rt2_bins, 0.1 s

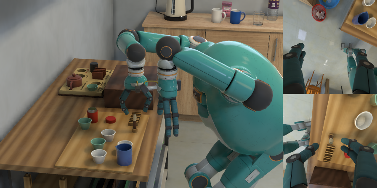R 442 72 109, 0 0 -100, 100 -5 0, 58, tips 0 -38 145, 12 37 147, -12 37 147. L 424 454 243, 0 0 -100, 0 -100 0, 126, tips 0 75 145, 12 -74 147, -12 -74 147. Base. Camera 763 1675 876, -19 -90 -39, -98 21 0

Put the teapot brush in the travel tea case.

0 128 128 124 128 128 128 155 128 130 128 128 127 128 128 127 128 128 128 128 128 128 128 0 128 128 128 128 128 128 128 128 128 128 128 128
